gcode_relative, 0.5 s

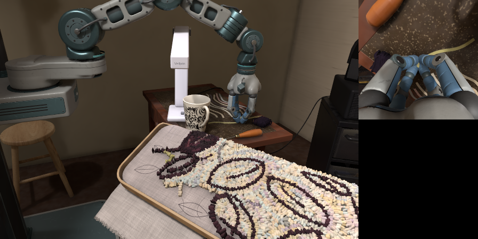R 702 -180 801, 0 0 -100, -10 100 0, 2, tips 0 -10 160, 13 0 160, 0 11 160, -12 0 160. Camera 198 -918 1187, 31 85 -42, 94 -34 1

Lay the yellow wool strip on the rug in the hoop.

G91 G1 X-1.7 Y-1.4 Z79.0 A-0.2 B-0.5 C-0.5 S0.0
M100 (thumb) 0.0 32.3 -23.9
M100 (index) -38.6 0.0 -36.4
M100 (middle) 0.0 -38.7 -39.0
M100 (ring) 39.1 0.0 -38.5
